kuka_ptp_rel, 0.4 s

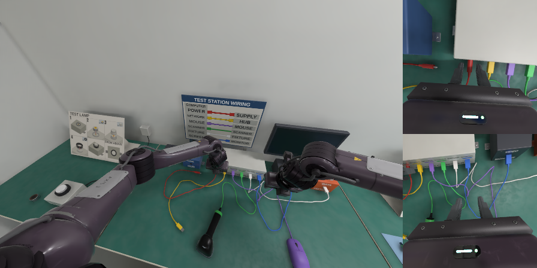R joints 104 52 -114 117 -65 -17 152, 494 -207 180, 35 0 -94, 0 -100 0, 36. L joints 67 11 -84 60 -62 -33 128, 619 35 50, 34 0 -94, 1 -100 0, 28. Torso joints 786. Base. Camera 141 17 708, 76 17 -63, 22 -98 0

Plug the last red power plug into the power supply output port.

R: PTP_REL {A1 -0.10, A2 -0.10, A3 -0.04, A4 -0.09, A5 0.08, A6 -0.07, A7 -0.01}
L: PTP_REL {A1 2.14, A2 8.44, A3 -0.21, A4 12.87, A5 -4.12, A6 2.10, A7 0.01}
L: GRIP(18.3)
